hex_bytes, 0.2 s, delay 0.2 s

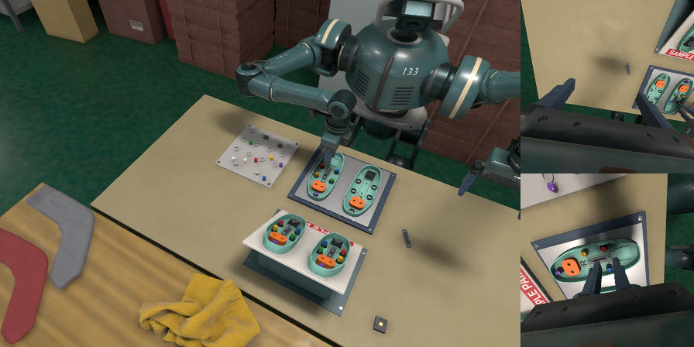R 209 822 742, -1 100 2, 51 -1 86, 21. L 488 626 433, 0 100 1, -86 -1 52, 110. Base. Camera 897, -1 77 63, 100 1 0

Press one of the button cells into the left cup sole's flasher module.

AA083581B7D985E847B91800800800800800800000800800800
